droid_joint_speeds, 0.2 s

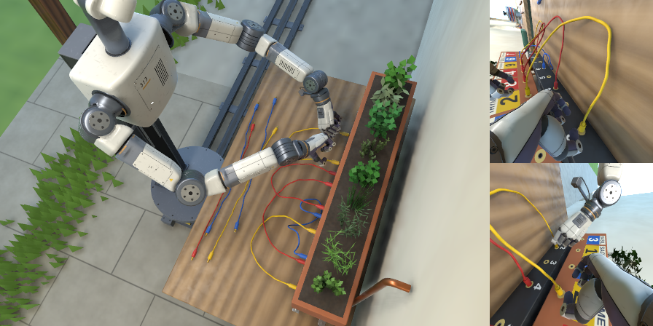R joints 54 7 -55 66 51 -42 -67, 713 71 166, 71 3 -70, -4 100 0, 17, tips 18 25 107, 17 69 107, 7 44 74, -10 41 66, -21 39 60. L joints 41 34 -46 67 74 -40 -103, 705 242 64, 72 15 -68, 0 98 21, 16, tips 17 -25 107, 17 -69 108, 6 -43 74, -10 -40 66, -21 -40 59. Torso joints 780. Base. Camera 799 -553 1422, -26 35 -90, 91 40 -10

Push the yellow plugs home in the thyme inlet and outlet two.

[0.00, 0.00, 0.00, 0.00, 0.00, 0.00, 0.00, 0.83, 0.000, 0.000, 0.000, 0.000, 0.000, 0.000, 0.000, 0.000, 0.000, 0.000, 0.000, 0.000, 0.000, 0.000, 0.000, 0.00, 0.00, 0.00, 0.00, 0.00, 0.00, 0.00, 0.77, -0.001, 0.032, 0.043, 0.001, -0.048, 0.053, -0.003, -0.010, 0.070, 0.000, 0.000, 0.000, 0.000, 0.000, 0.000, 0.000, 0.000, 0.000, 0.00]
